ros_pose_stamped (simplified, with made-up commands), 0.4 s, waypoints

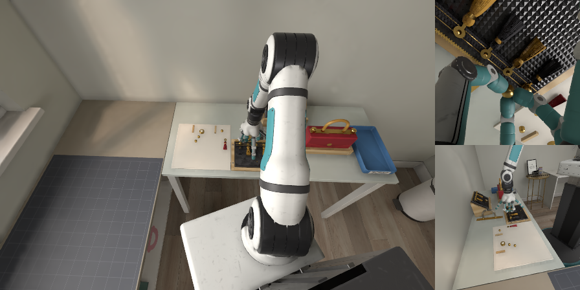R 523 -198 65, 0 0 -100, 53 85 0, 11, tips 0 -13 133, 104 -33 137, 8 11 133, -8 11 133, -106 -35 135. Camera 9 161 924, 52 -19 -83, -34 -94 0
pose: {position: {x: 0.5231, y: -0.1977, z: 0.0648}, orientation: {x: 0.276, y: 0.961, z: 0.000, w: 0.001}}
gripper: {position: 0.0111}
thumb: {thumb_x: 0.0000, thumb_y: -0.0130, thumb_z: 0.1327}
index: {index_x: 0.1037, index_y: -0.0334, index_z: 0.1366}
middle: {middle_x: 0.0085, middle_y: 0.0112, middle_z: 0.1329}
ring: {ring_x: -0.0080, ring_y: 0.0111, ring_z: 0.1328}
little: {little_x: -0.1058, little_y: -0.0347, little_z: 0.1353}

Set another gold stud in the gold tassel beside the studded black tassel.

pose: {position: {x: 0.5235, y: -0.1970, z: 0.0617}, orientation: {x: 0.276, y: 0.961, z: 0.000, w: 0.001}}
gripper: {position: 0.0081}
thumb: {thumb_x: 0.0000, thumb_y: -0.0120, thumb_z: 0.1309}
index: {index_x: 0.1034, index_y: -0.0332, index_z: 0.1368}
middle: {middle_x: 0.0073, middle_y: 0.0102, middle_z: 0.1312}
ring: {ring_x: -0.0070, ring_y: 0.0099, ring_z: 0.1312}
little: {little_x: -0.1059, little_y: -0.0347, little_z: 0.1352}
